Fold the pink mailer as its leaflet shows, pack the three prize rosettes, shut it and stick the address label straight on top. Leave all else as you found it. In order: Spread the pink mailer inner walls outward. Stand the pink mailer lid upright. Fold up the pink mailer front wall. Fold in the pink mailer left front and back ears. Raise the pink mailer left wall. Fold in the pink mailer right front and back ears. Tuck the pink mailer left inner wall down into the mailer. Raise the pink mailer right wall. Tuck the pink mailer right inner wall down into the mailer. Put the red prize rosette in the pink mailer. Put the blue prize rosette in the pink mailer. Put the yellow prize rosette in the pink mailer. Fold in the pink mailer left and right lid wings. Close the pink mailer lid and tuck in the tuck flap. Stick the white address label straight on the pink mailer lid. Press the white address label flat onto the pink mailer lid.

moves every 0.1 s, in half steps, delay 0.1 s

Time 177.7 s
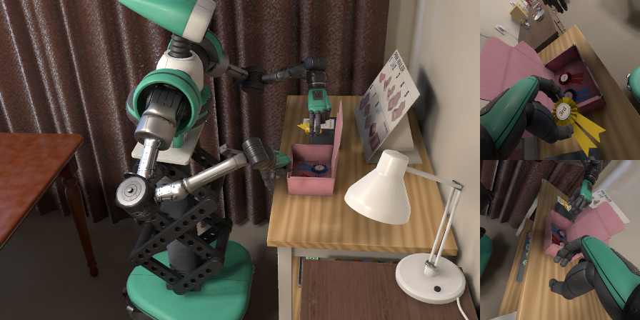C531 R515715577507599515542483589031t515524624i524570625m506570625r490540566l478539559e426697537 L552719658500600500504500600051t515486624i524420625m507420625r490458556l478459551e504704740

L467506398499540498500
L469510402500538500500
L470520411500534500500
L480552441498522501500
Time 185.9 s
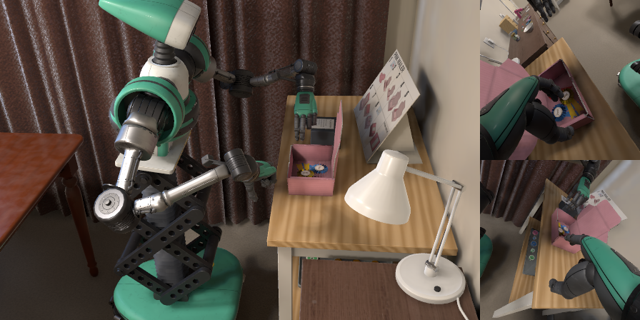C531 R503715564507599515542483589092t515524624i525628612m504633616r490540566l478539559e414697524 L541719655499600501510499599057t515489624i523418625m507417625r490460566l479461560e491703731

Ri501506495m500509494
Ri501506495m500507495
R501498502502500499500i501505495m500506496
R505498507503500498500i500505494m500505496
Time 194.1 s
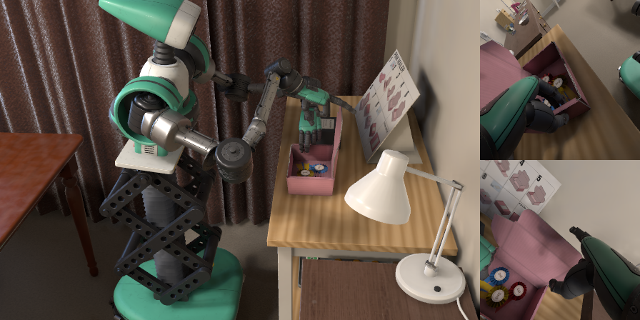C531 R554690620512599500599488500096t515524624i527644597m504653602r490540566l478539559e489679549 L546735657500600500510500599008t515465625i524443626m506442626r490460566l479461560e488707731

R504500499500502500500 Lt502483494i498511497m499507496r500500498l500500498
Lt503473488i497515494m499512493r500500497
Lt503472487i497515493m499513493r500500497l501500497
R498500501 Lr500500497
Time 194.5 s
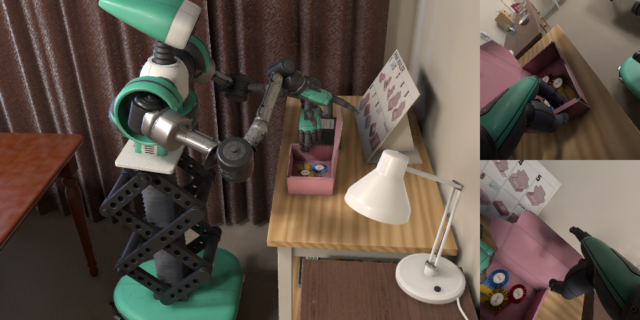C531 R555691621512599500599488500096t515524624i527644597m504653602r490540566l478539559e490679550 L546735657500600500510500599004t515463624i523444626m506443625r490460564l479461558e488707731

Lr500500497l501499498
Li497515494r500500497l500500498
R497500500 Lr500500497l500500498
hold
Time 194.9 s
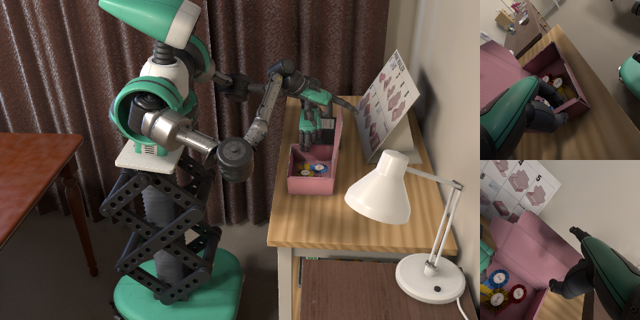C531 R555691621512599500599488500096t515524624i527644597m504653602r490540566l478539559e490679550 L546735657500600500510500599004t515463624i523444626m506443625r490460561l479460555e488707731

Lr500499497l500499498
R500500500
hold
Lr500499499l500499498
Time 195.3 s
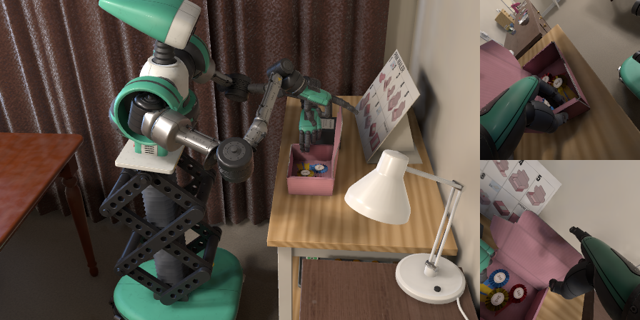C531 R555691621512599500599488500096t515524624i527644597m504653602r490540566l478539559e490679550 L546735657500600500510500599004t515462624i523444626m506443625r490459557l478459553e488707731

R496508501
R491522504
R475526506 Lr499499499
R453516509500500497500
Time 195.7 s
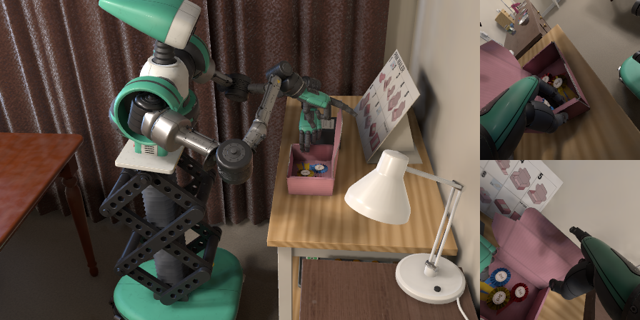C531 R554694621512599500599488500096t515524624i527644597m504653602r490540566l478539559e489680550 L546735657500600500510500599004t515462624i523444626m506443625r490458557l478458551e488707731

R437506508e488506484
R431502510499500496500e490502485
R433508509500500493500i500499501
R437522511500500483500i500498502
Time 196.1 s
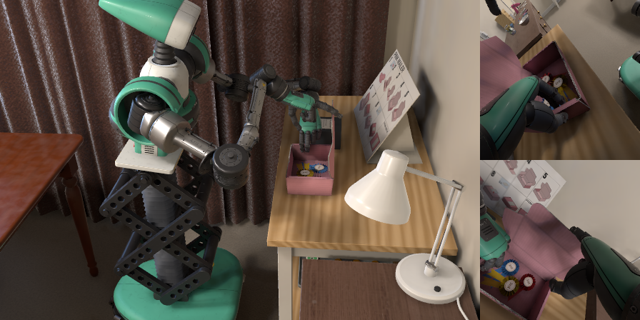C531 R542695623515599500599485500096t515524624i526644596m504653602r490540566l478539559e487682547 L545735657500600500510500599004t515463624i523444626m506443625r490458556l478458551e488707731

R450534509499500474500i501497503
R466540507500500468500i501496504
R485542503500500466500i501496504
R504544502498500467500i501497504
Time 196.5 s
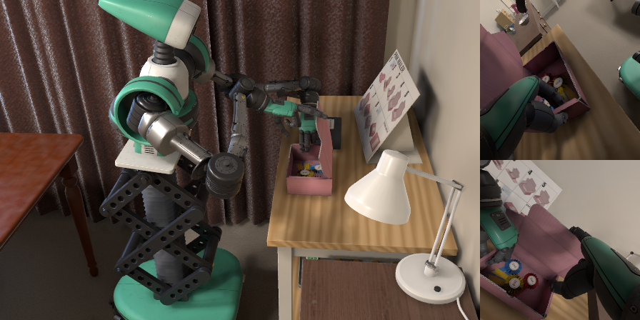C531 R533701625534594500594466499096t515524624i527643597m504653602r490540566l478539559e482687543 L545736657500600500510500599004t514463624i523444626m506443625r490458556l478458551e488707731

R516540498i500497504
R520534498500500507500i499497504 L500498500
R512530496499500530500m501499501e507492503
R499530498500500544500i499494508m501496506e516490508
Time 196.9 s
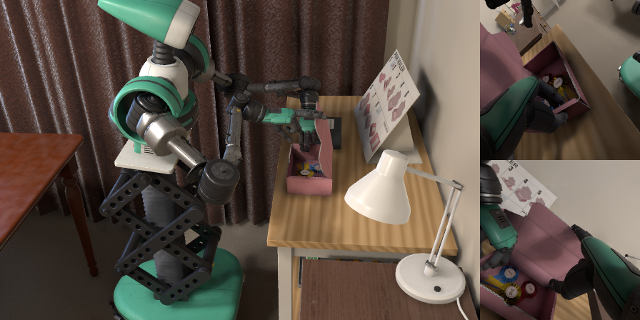C531 R536705625544590501590456499096t515524624i527649590m504657597r490540566l478539559e479690541 L545735657500600500510500599004t514462624i523444626m506443625r490458556l478458551e488707731

R489532498497500551500i499492510m501496506
R487532499498498556500i499493510m502494508
R490514500499498550500i499492509m502494507
R490510500500500542500i500492509m501500501
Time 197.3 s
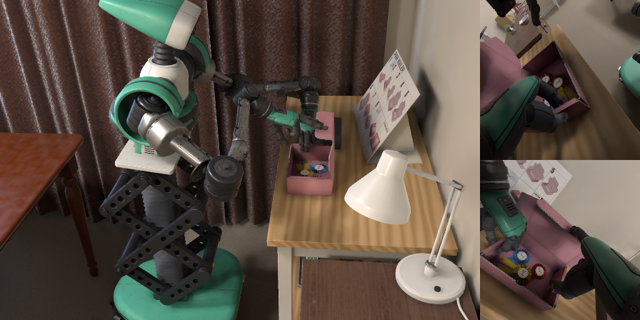C531 R532709625518598501598482500096t515524624i526645595m504657598r490540566l478539559e481689543 L545735657500600500510500599004t514463624i523444626m506443625r490458556l478458551e488708731

R494508502i501493507m501503496
R500502500499500508500i501501499m501504495
R507492500498500494500i500506493m500502496
R513478498498500484500i500508490m500500499
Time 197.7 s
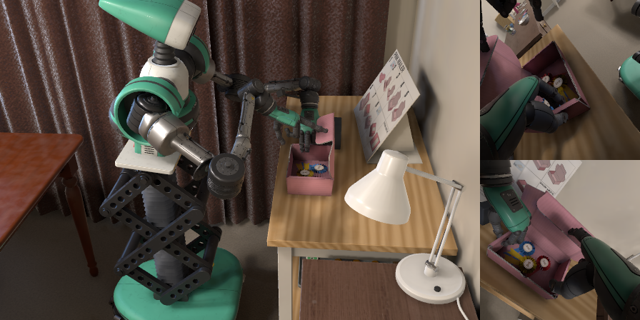C531 R531709625509600500600491499096t515524624i527641600m505660593r490540566l478539559e483688545 L545735657500600500510500599004t514463624i523444626m506443625r490458556l478458551e488707731

R512458496500498483500i501507490m499499501
R506438491500498490500i501503496m499499501
R501430487499500496500i501498503e509466496
R495434489i500496506m500501498e510466497
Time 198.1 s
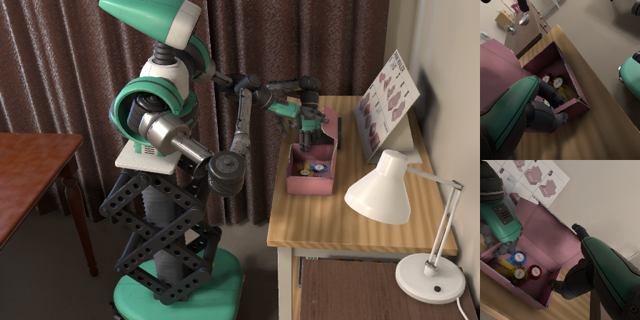C531 R533699623518598500598482500096t515524624i527649589m504656599r490540566l478539559e484686544 L546735657500600500510500599004t514463624i523444626m506443625r490458556l478458551e488707731

R494452492500500500500i500496506 Lt504474488i497516493r500499500
hold
R500494500
Ri500499501m500503496
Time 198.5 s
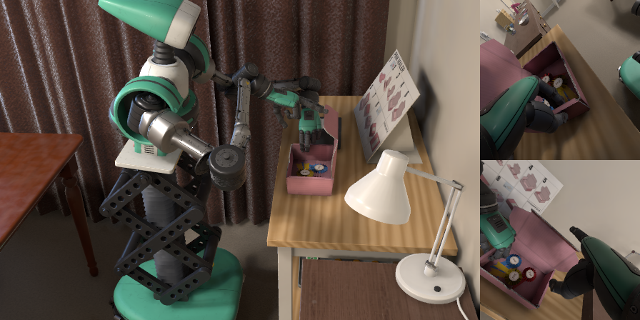C531 R532692622519598500598481500096t515524624i527644596m504655601r490540566l478539559e485681544 L545735658500600500510500599004t514463624i522444626m506443625r490457556l478458551e488707731

hold
Rm500502497
Rm500500499
hold
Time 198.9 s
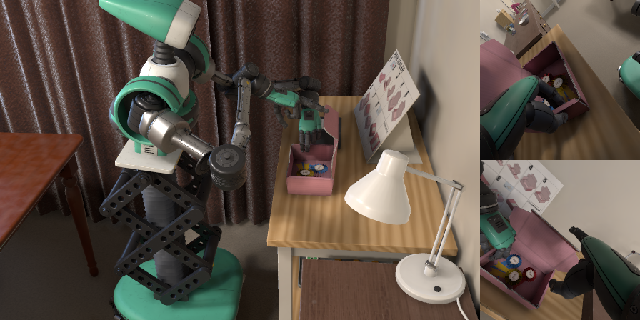C531 R532692622519598500598481500096t515524624i527643597m504656599r490540566l478539559e485681544 L545735657500600500510500599004t514463624i522444626m506443625r490457556l478458551e488707731

R502498499m500502497
hold
hold
Rm500503496
hold
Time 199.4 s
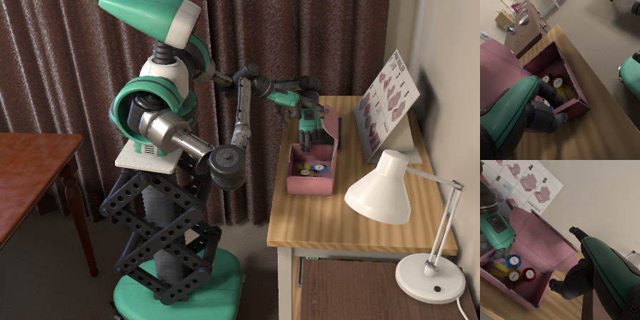C531 R533691622519598500598481500096t515524624i527643597m504655601r490540566l478539559e485681544 L546735657500600500510500599004t514463624i522444626m506443625r490457556l478458551e488707731

Rt500481500i499483515m501483515 Lt503480492i499512495m500510495
R505500497499492496500i497453528m502439526 Lt501493498i500504499m500503499
R510498493499482491500m502442522 Lt500501500i500499500m500499500
R513496488496472488500i498471510m501462507 Lt500501500i499499500
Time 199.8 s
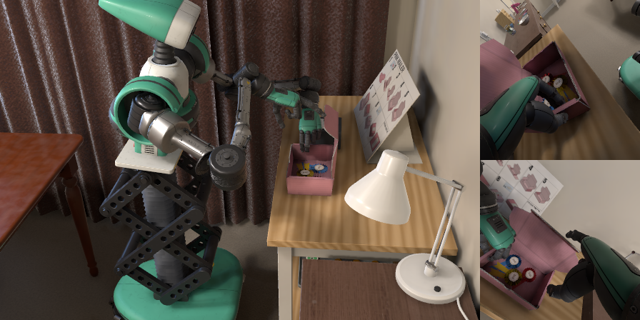C531 R533691622519598500598481501096t515510625i526623614m505630620r490540566l478539559e485681543 L546735658500600500510500599005t514463624i522444626m506443625r490457556l478458551e488707731

R517496486498466487500i499484503m500485500 Lt500501500i499498500m500498500
R520496486497464485500m500493499 Lt500501500i499498500m500498500
R521496485497464485500 Lt500505500i500494500m500495500r500501501l500501501
R521496488497464485500 Lt501511500i501489500m500489500r500500503
